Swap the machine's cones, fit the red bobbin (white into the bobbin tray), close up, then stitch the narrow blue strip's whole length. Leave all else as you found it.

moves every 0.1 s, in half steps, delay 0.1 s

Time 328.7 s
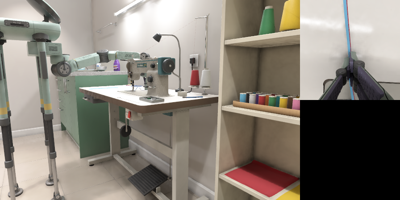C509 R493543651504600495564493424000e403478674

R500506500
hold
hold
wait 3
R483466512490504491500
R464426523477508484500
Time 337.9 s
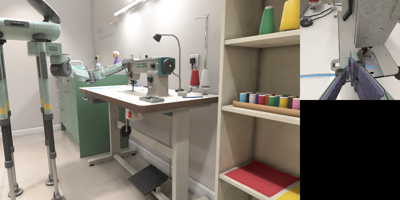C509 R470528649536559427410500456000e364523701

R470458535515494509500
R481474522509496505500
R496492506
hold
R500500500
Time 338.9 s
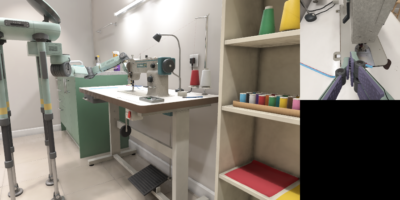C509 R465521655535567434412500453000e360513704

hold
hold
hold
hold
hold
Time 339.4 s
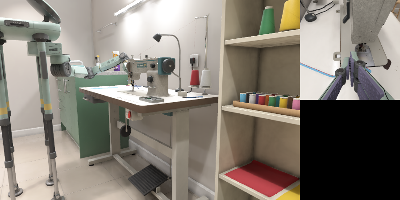C509 R465521655535567434412500453000e360513704

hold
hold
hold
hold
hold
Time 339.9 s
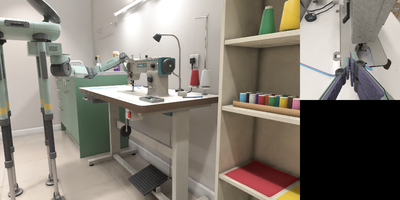C509 R465521655535567434412500453000e360513704

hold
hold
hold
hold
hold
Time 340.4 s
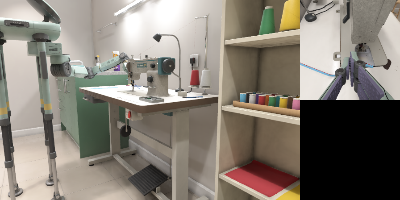C509 R465521655535567434412500453000e360513704

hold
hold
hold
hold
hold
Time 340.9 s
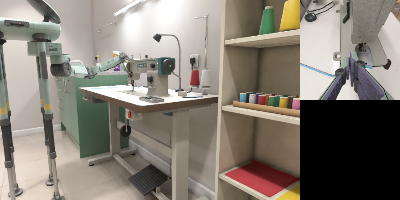C509 R465521655535567434412500453000e360513704

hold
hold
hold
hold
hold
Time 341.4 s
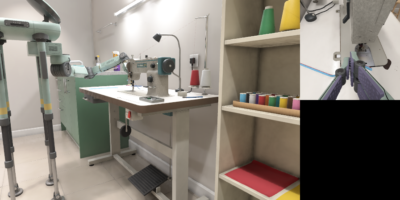C509 R465521655535567434412500453000e360513704

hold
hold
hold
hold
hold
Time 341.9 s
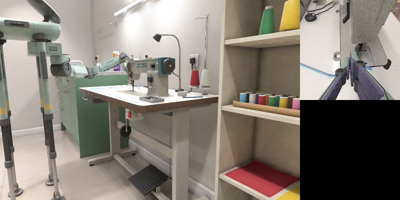C509 R465521655535567434412500453000e360513704

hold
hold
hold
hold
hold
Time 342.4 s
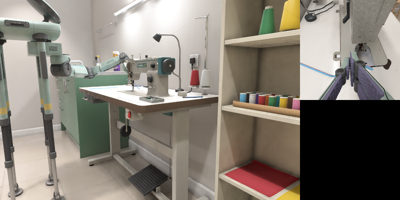C509 R465521655535567434412500453000e360513704

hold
R493496499503498501500
R466470493506488504500
R434442484510478507500
R419432471513470510500
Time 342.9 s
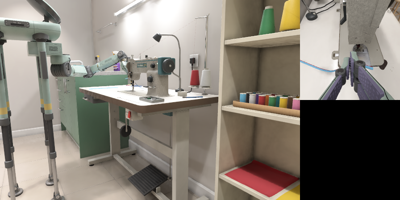C509 R460517654538569438415500448000e357511705

R418440458514466511500
R426456441512462512500
R434470426509456511500
R450484408507454510500
R472498399504454509500
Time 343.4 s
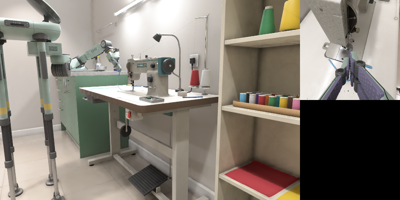C509 R440504639549579463440500420000e338488705

R495512395503458507500e552408468
R511522397502466505500e601454477
R518530398499470503500e630484477
R518536402497474499500e636504472
R514544408498480496500e637524467
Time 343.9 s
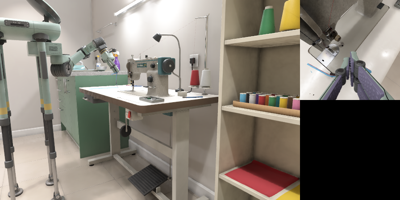C509 R441509611554583483470501405000e355468697

R512548414498484496500e634534457
R513550415498486496500e619518447
R511550416498488496500e612520437
R508550415498488495500e605516427
R506550421498488495500e589502421
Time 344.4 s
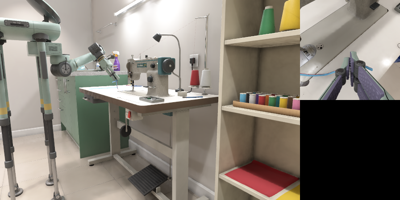C509 R444523587558581490483500401000e389473684

R503548429499490494500
R502546431499492494500
R501542434499492494500e569532423
R500540436498494495500e564550423
R500534447499496498500
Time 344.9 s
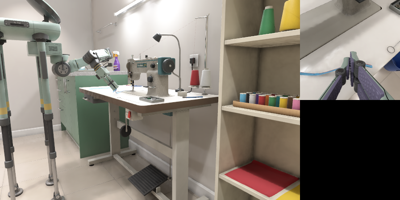C509 R445535567563577495492500400000e411476662

R499524459
R498514477
hold
hold
hold
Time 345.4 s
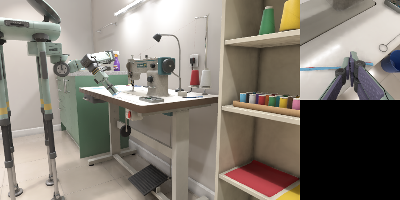C509 R445540560564577496493500400000e418480651

hold
hold
hold
hold
hold
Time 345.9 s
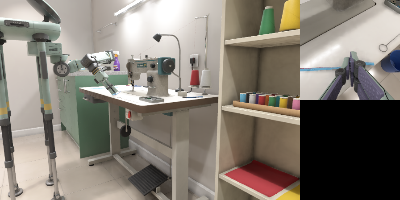C509 R445540560564577496493500400000e418480651

hold
hold
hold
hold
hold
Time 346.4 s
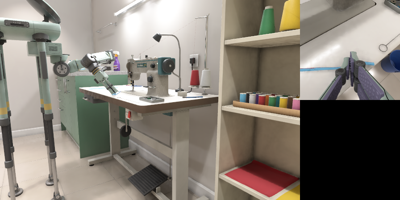C509 R445540560564577496493500400000e418480651

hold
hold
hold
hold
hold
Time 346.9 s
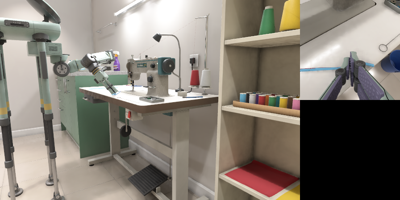C509 R445540560564577496493500400000e418480651

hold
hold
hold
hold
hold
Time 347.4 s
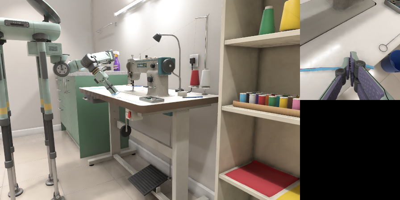C509 R445540560564577496493500400000e418480651

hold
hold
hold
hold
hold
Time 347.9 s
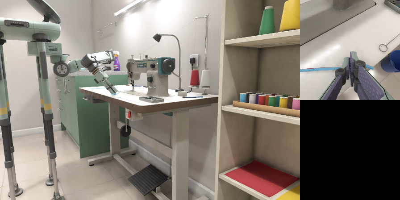C509 R445540560564577496493500400000e418480651

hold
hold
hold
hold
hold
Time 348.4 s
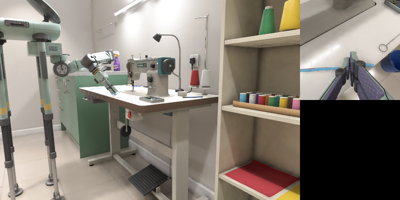C509 R445540560564577496493500400000e418480651

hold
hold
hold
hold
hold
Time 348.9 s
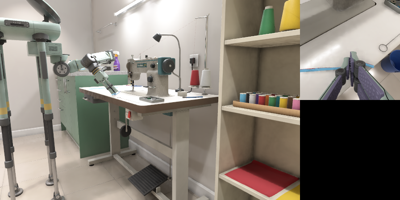C509 R445540560564577496493500400000e418480651

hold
R500500500499500498540
R500500500499500498540
R500500500500500500540
R500500500500500500537
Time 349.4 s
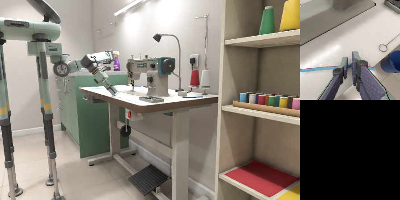C509 R445540560564576496493500400012e418480652

hold
hold
hold
hold
hold
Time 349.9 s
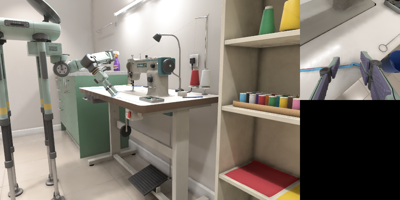C509 R445540560564576496493500400045e418480652

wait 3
R494488501
R481466502
R468448506502504504540
R460438509501510506540
R458432514501518513540
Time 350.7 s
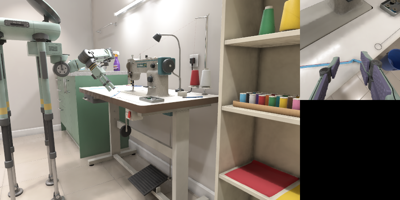C509 R440532561563577494491500400048e417477653

R453424523504528518540
R461438520503526516540
R481470511501514508533
R496494502
hold
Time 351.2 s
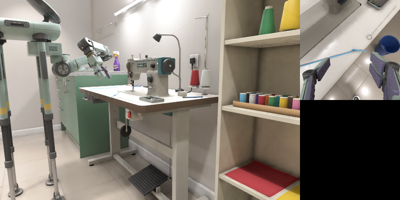C509 R431518565553584486474500403089e410475663

hold
hold
R514504542502508504460
R529508585502518505460
R534510605501522506460
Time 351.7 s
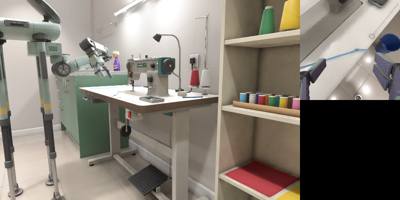C509 R433518571551585484470501405096e408476667

R528510601502520504460e426578594
R520512603502520504460
R511514607501520502460
R501514605500518500460
R489518603502518499460
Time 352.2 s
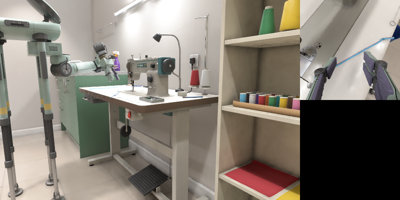C509 R439521600544586475452499412054e385498693

R483520604501518497460
R481520605499516498460
R485520603499516498500e403572517
R497522600499516498500e421566505
R515526592499512498500
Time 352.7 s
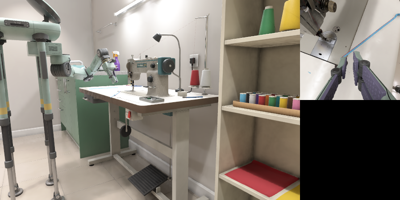C509 R435527628542585467438500421009e356518704

R532530577498506496500
R547534566498502496500
R557532560498500496500
R561532554498500495500
R559530548498500495500
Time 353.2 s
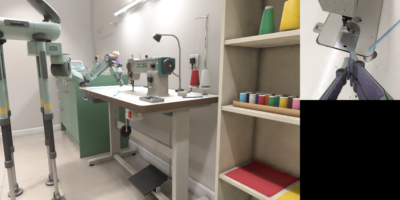C509 R446535648543582462434499424000e348529702

R537518529
hold
R502500499
hold
hold
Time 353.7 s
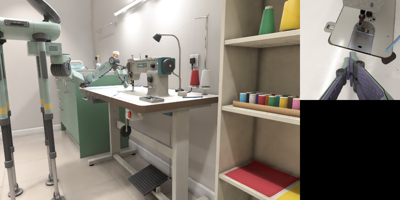C509 R452539653544581462434500424000e350532702

hold
hold
R501498497
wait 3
R500506500
R500512500
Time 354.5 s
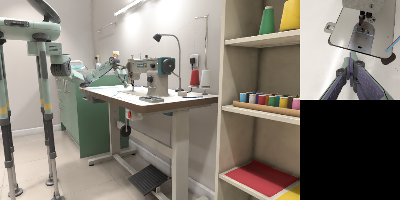C509 R452538653544581462435500424000e350532702

R500514500
R498516501
hold
R501502502500500500500
hold
